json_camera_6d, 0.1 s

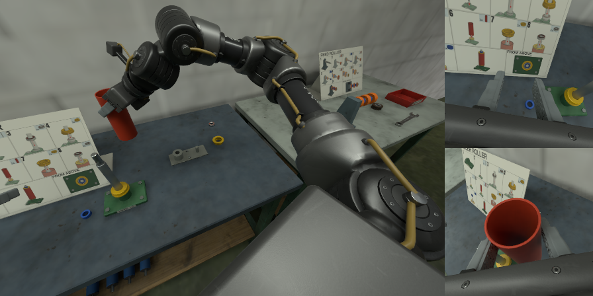R -306 -117 471, -80 26 54, 25 -67 70, 57. L -523 114 394, -21 -15 97, 97 -18 18, 41. Base. Head -39 44. Camera 567, 0 -72 -69
{"right": {"position": [-0.306, -0.117, 0.471], "rotation": [-0.545, -0.694, -0.471, 0.248, -0.670, 0.700], "gripper": 0.057}, "left": {"position": [-0.523, 0.114, 0.394], "rotation": [-0.143, -0.973, -0.181, 0.967, -0.176, 0.184], "gripper": 0.041}, "base": [0.000, 0.000, 0.000], "head": [-0.684, 0.763]}

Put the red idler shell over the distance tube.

{"right": {"position": [-0.334, -0.098, 0.417], "rotation": [-0.554, -0.663, -0.504, 0.167, -0.681, 0.713], "gripper": 0.047}, "left": {"position": [-0.523, 0.114, 0.393], "rotation": [-0.143, -0.973, -0.182, 0.967, -0.176, 0.184], "gripper": 0.041}, "base": [0.000, 0.000, 0.000], "head": [-0.683, 0.762]}
